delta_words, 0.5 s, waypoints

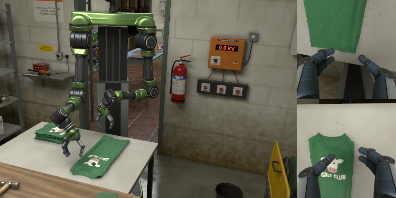R -394 862 1430, 7 99 -15, -98 10 17, 59, tips 0 -38 145, 12 38 147, -12 38 147. L -268 864 1818, 14 99 -4, -95 15 28, 59, tips 0 39 145, 12 -37 147, -12 -38 147. Base. Camera 1768, 1 33 94, 100 -4 0

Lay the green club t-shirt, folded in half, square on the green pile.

R right 7 up 13 away 26 tipnear 19 ccw 25 tipleft 16 open 1t500500500i500501500m500501500 L right 11 up 7 near 25 tipnear 1 ccw 7 open 1t500500500i500499500m500499500 B500500500
